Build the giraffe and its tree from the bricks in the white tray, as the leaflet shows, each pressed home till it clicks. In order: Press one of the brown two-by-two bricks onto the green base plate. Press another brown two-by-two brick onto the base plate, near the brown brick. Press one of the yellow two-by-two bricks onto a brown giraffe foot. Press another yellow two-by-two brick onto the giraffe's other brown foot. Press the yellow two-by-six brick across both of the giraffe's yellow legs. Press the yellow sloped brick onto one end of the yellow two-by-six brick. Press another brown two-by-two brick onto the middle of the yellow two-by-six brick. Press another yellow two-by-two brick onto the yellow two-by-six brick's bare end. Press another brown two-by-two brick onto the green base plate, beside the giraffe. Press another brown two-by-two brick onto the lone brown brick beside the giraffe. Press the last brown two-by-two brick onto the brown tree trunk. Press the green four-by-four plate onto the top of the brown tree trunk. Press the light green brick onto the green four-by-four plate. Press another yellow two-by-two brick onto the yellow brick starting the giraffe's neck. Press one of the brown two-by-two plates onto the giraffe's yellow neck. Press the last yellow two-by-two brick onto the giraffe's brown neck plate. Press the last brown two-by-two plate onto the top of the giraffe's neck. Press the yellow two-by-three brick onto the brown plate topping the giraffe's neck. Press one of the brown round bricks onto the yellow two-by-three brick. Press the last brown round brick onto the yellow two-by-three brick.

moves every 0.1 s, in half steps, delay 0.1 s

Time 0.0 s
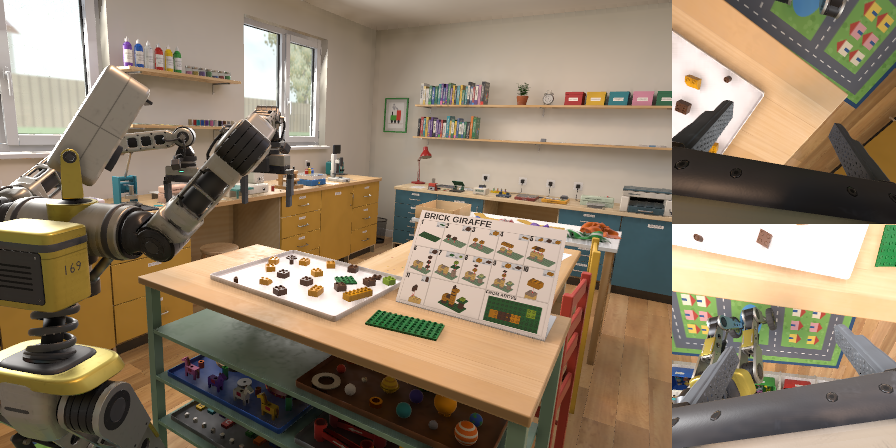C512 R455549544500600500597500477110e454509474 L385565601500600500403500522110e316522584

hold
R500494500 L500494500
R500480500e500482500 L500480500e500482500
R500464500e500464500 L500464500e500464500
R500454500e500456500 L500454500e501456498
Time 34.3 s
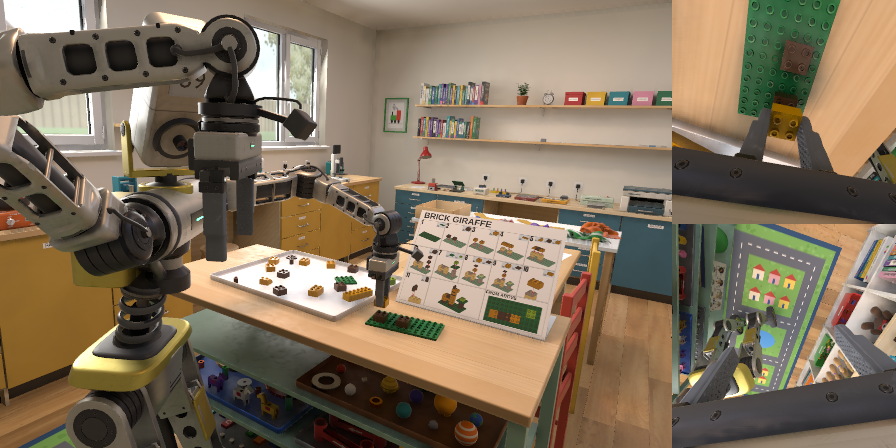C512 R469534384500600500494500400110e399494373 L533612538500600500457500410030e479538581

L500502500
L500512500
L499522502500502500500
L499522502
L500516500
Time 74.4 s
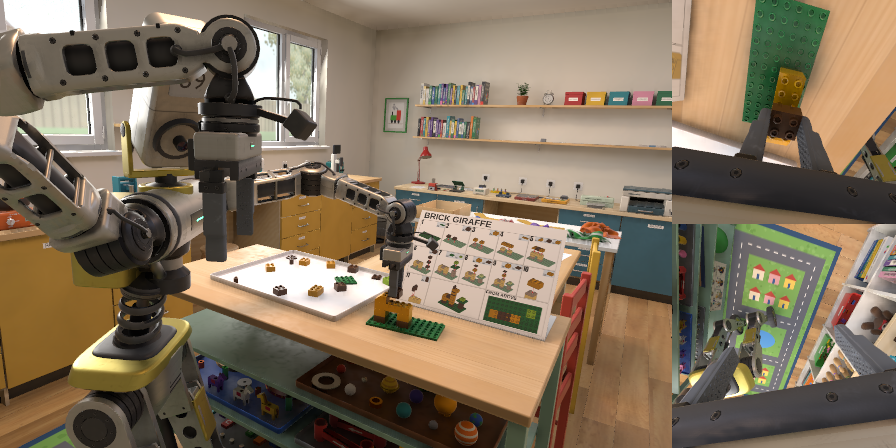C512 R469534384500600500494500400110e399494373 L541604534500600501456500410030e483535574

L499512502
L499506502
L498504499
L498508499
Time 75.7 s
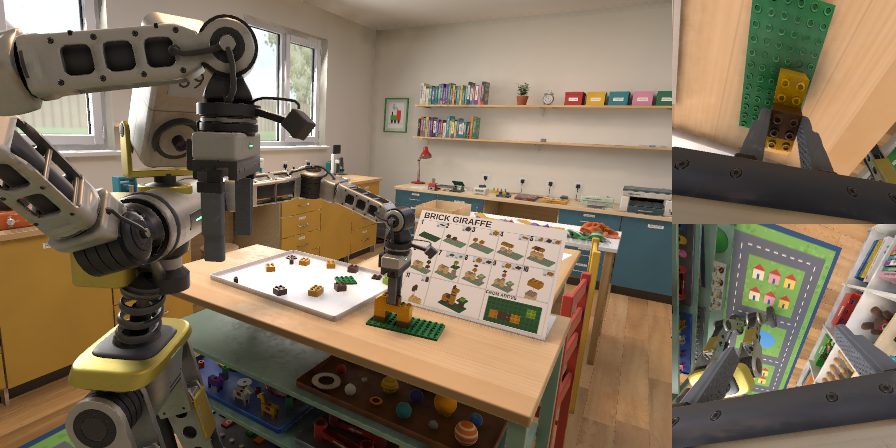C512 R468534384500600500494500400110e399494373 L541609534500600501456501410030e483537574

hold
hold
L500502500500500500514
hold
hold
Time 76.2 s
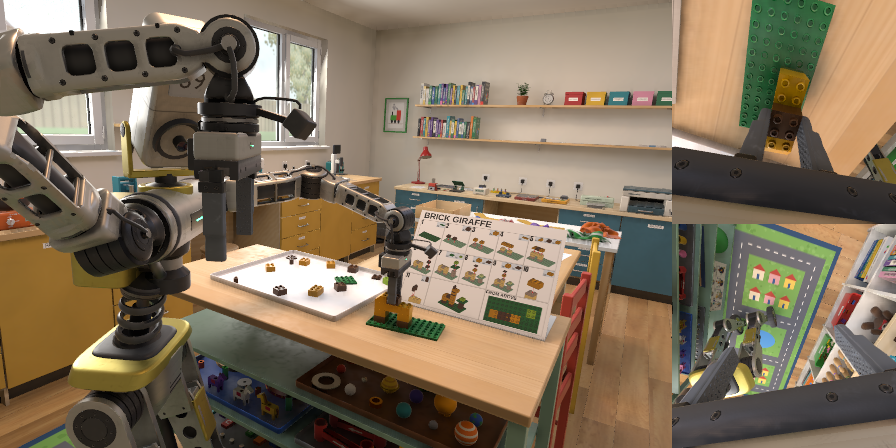C512 R469534384500600500494500400110e399494373 L541609534500600501457501410032e483537574

hold
hold
hold
L500474500
L500448503
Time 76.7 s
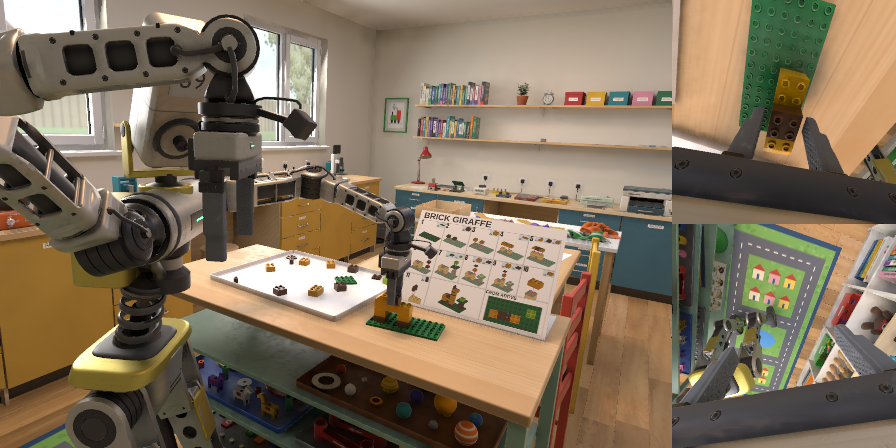C512 R469534384500600500494500400110e399494373 L541609534500600501457501410044e483537574

L491428516
L480424535
L468446562
L458478582
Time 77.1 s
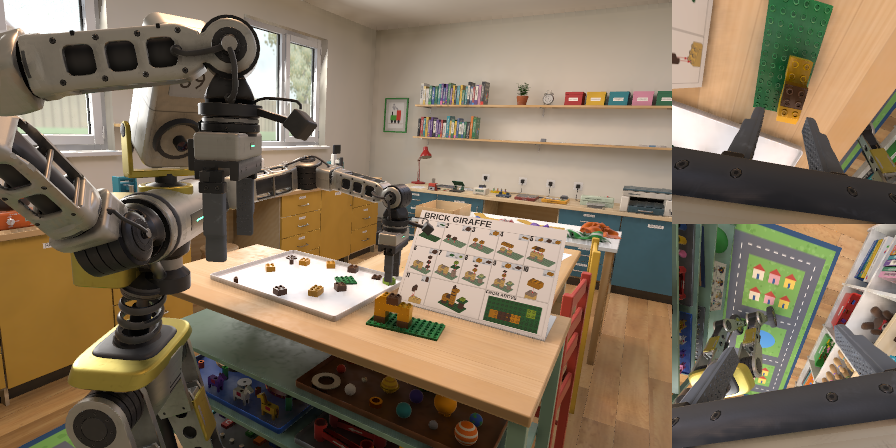C512 R469534384500600500494500400110e399494373 L538593540501600501456501410044e479531578

L453500591e437500567
L451510590500498500500
L452514588
L451516590
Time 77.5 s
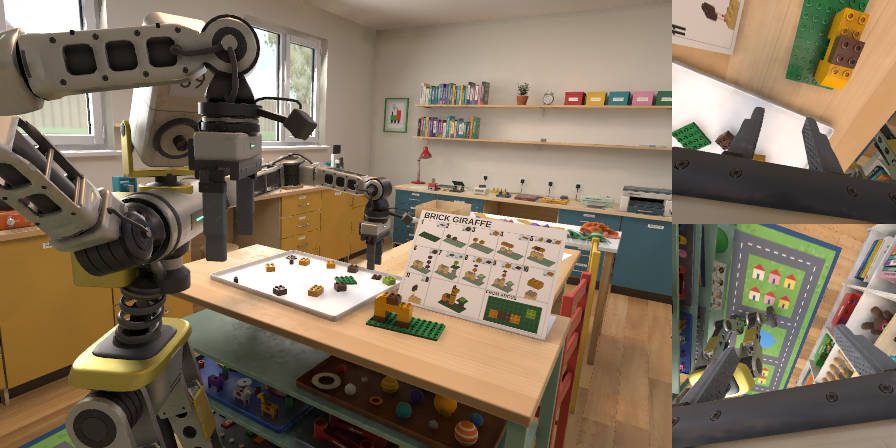C512 R469534384500600500494500400110e399494373 L528593559501600500457501410044e466531592

L453516591
L451516590
L451516590500498503500
L453516591
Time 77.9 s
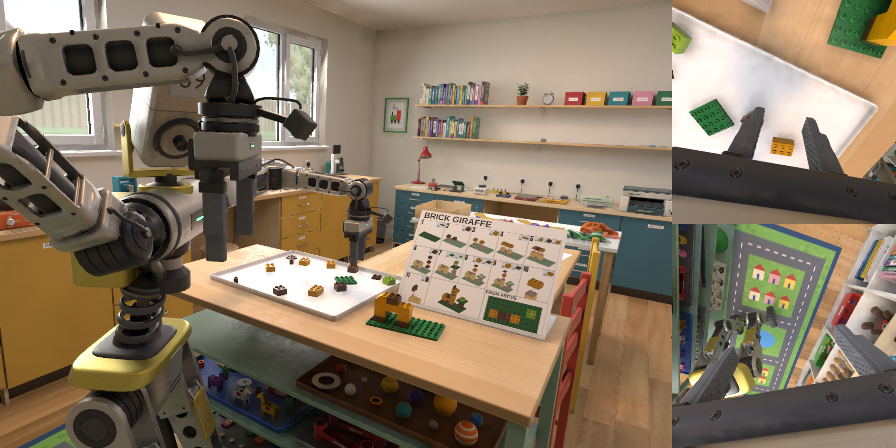C512 R469534384500600500494500400110e399494373 L517597579500600500457500410044e451537603

L453516591
L451518590500500500503
L451518590
L452516588500498500500
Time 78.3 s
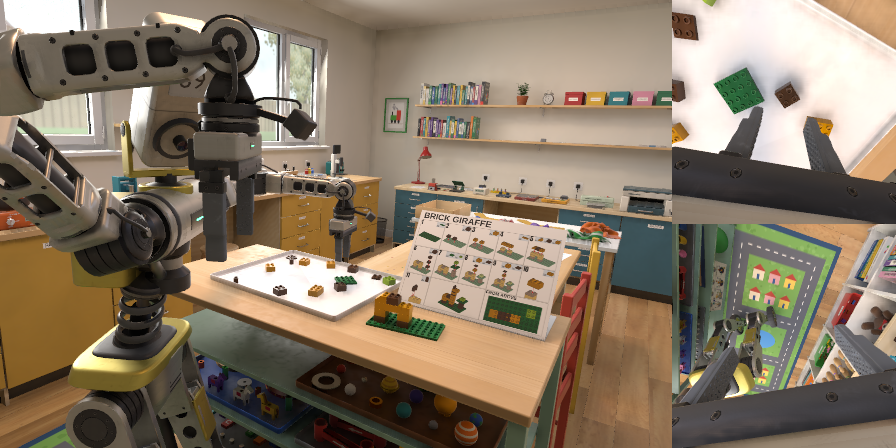C512 R469534384500600500494500400110e399494373 L506601600500600500458500409047e436542608

L454516590
L451518590
L451520590
L454518590
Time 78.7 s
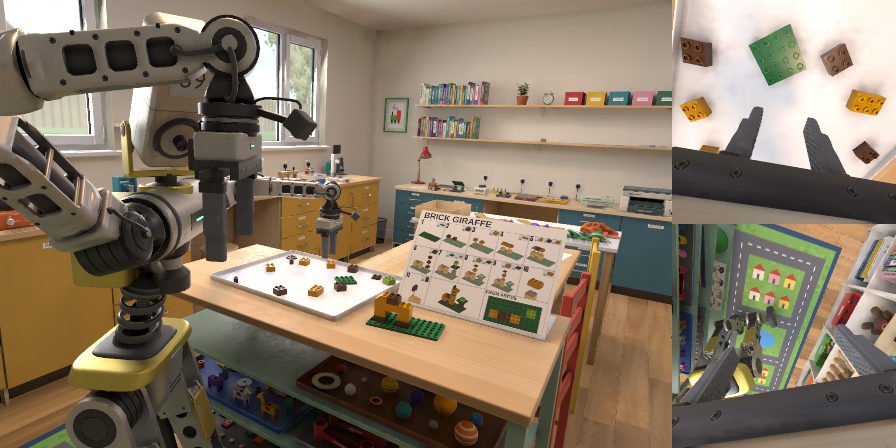C512 R469534384500600500494500400110e399494373 L495604619500600499459499409047e425547610

L454518590503498500500e474514499
L452518588e483516498
L451518590500498500500
L452520588
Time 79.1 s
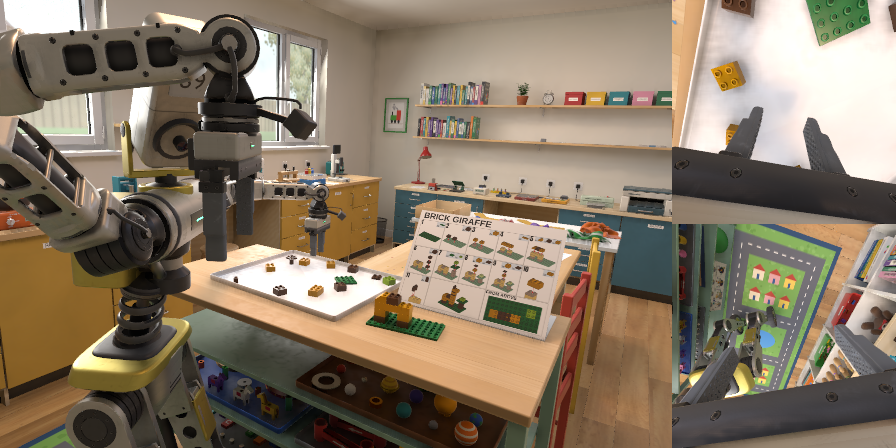C512 R469534384500600500494500400110e399494373 L485608639500600500460500409047e419550610

L455524583
L463524574
L471524555
L482524532
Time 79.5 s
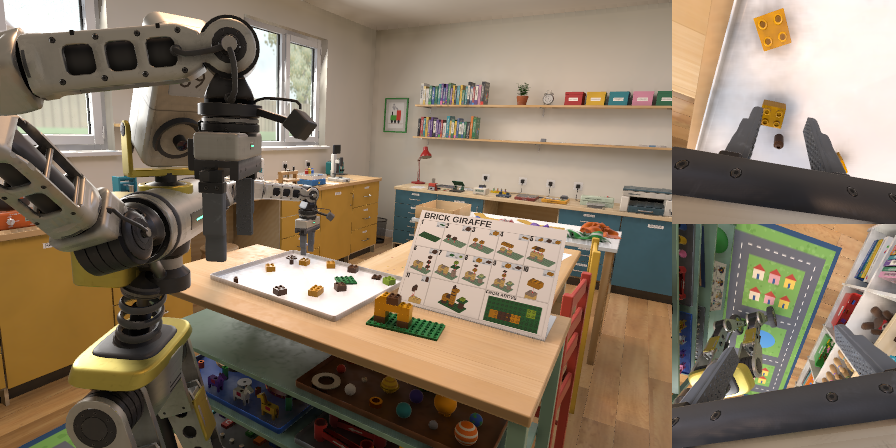C512 R469534384500600500494500400110e399494372 L476614657500600499460500408047e421549610

L494514516
hold
L500500500
hold
L500502500
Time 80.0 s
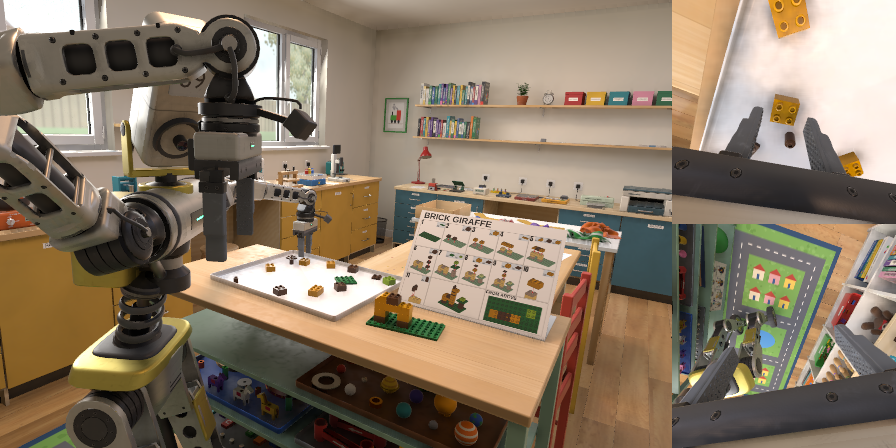C512 R469534384500600500494500400110e399494372 L474616660500600500460500408047e423548610

L500512500
L500522500500498500500
L500526500
L500528500
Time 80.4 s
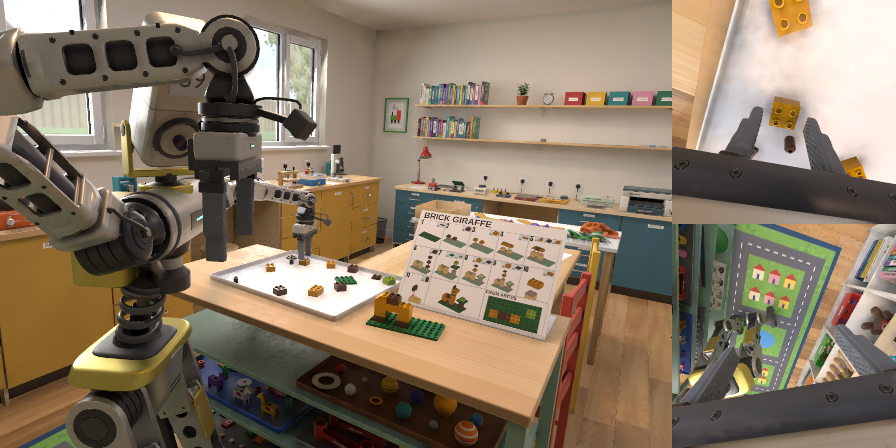C512 R469534384500600500494500400110e399494372 L474619660500600500461500408047e424548610

L500522500
L500514500
L501508498
hold
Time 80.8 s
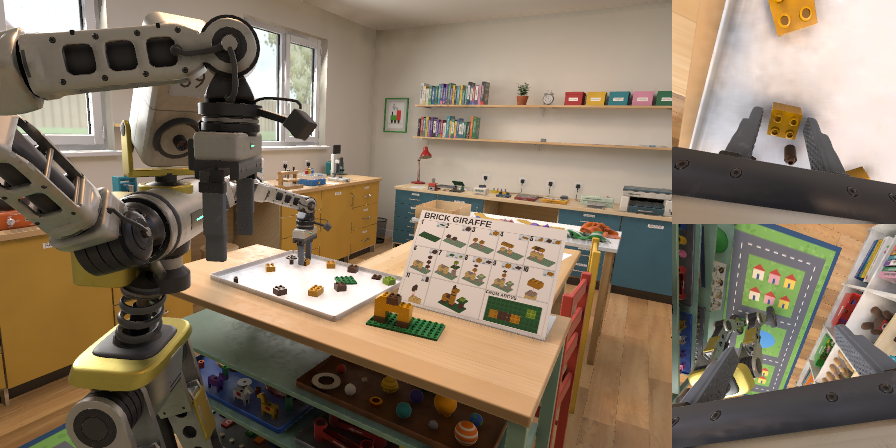C512 R469534384500600500494500400110e399494372 L474624660500600500461500408047e426548610

hold
L500498500500500500460
L500498500500500500460
L500500500500500500467
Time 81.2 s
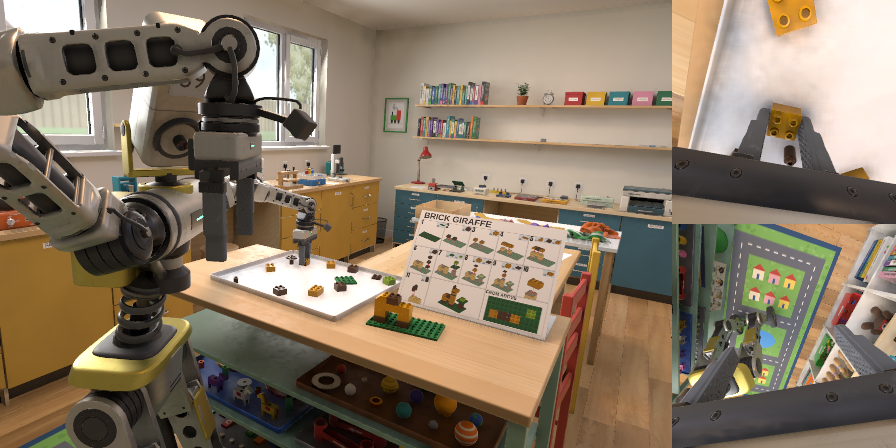C512 R469534384500600500494500400110e399494372 L474624659500600500461500408030e426548610

hold
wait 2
L500476500
L502450494
L516436472
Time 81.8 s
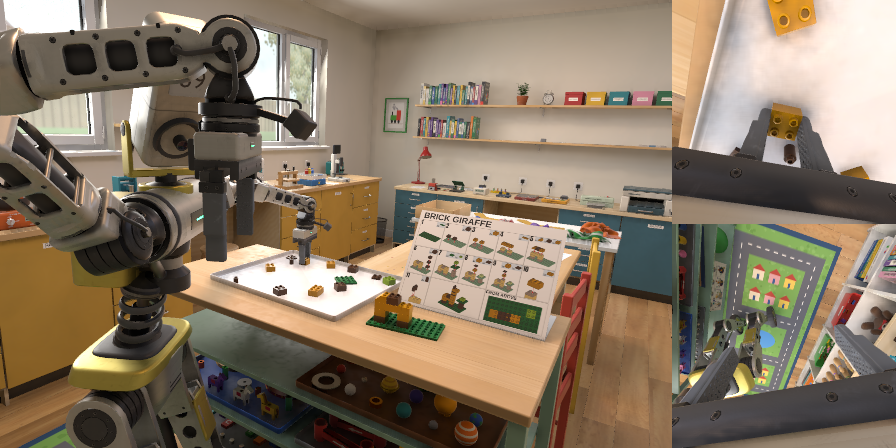C512 R469534384500600500494500400110e399494372 L474622659500600500461500408030e425548610

L530434447
L542444428
L548460417
L552472413499502502500
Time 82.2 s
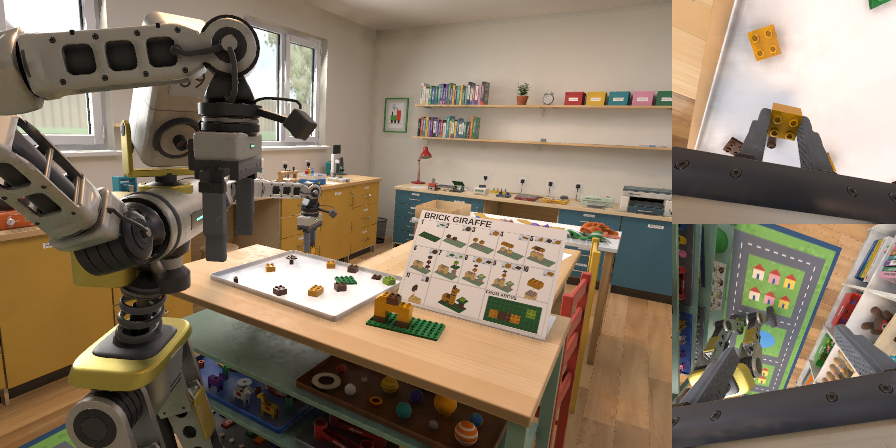C512 R469534384500600500494500400110e399494372 L480608649500600501461501408030e419549610

L550476411
L552478410
L552478410
L552478410
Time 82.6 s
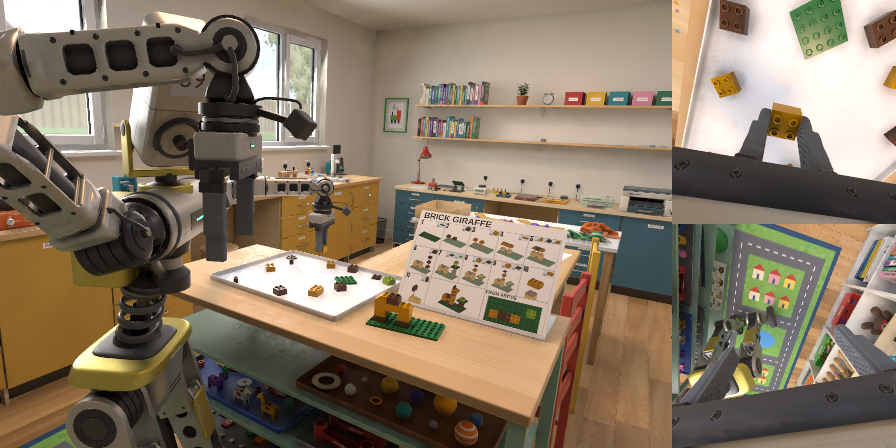C512 R469534384500600500494500400110e399494373 L491602630500600501460500408030e422547610

L552480410498502499500
L552484410
L552486410
L553486408
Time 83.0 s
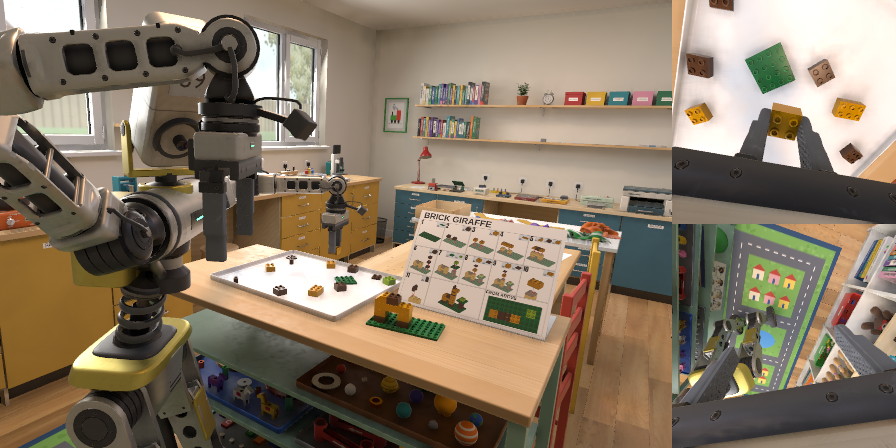C512 R469534384500600500494500400110e399494373 L503598610500600500459500409030e431544609

L553488408500502500500
L553492408
L553496408e568478474
L553498411
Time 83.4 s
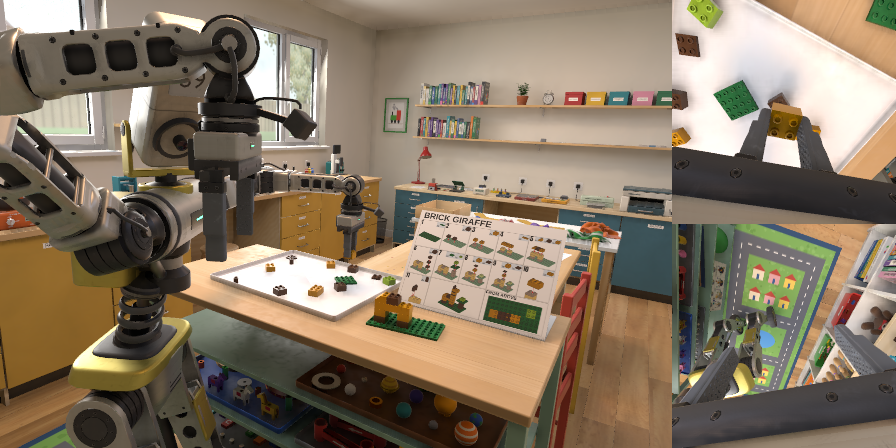C512 R469534384500600500494500400110e399494373 L514595589500600501459500409030e444541606

L553498411
L553502408
L551504407500502500500
L553504408
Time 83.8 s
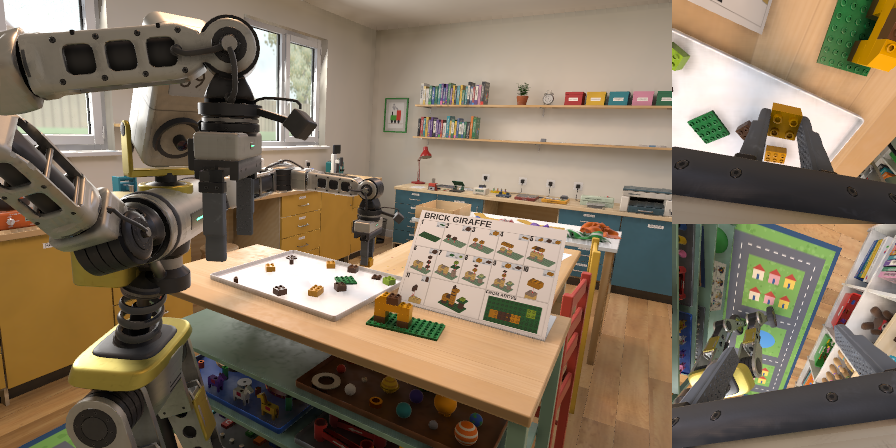C512 R469534384500600500494500400110e399494372 L526595569499600500459500409030e460537598

L552506410
L552508410498502499500e561492436
L552508410
L549508416
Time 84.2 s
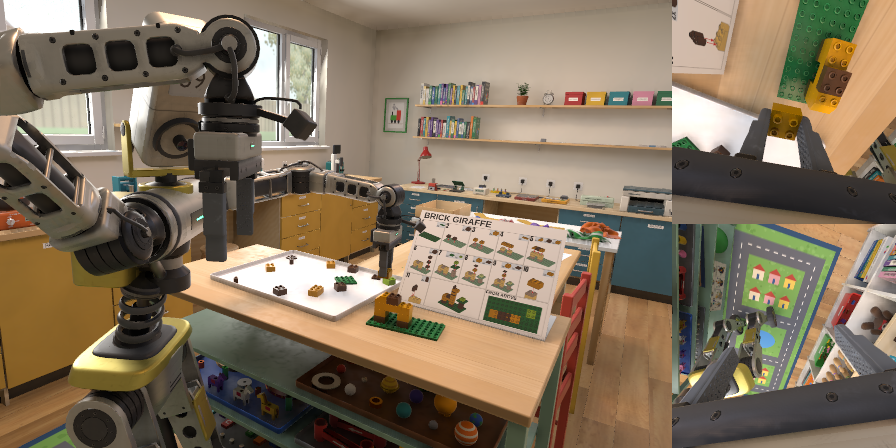C512 R469534384500600500494500400110e399494373 L538597549499600500457500410030e475536584

L544514425
L534518445
L520522465
L509514484
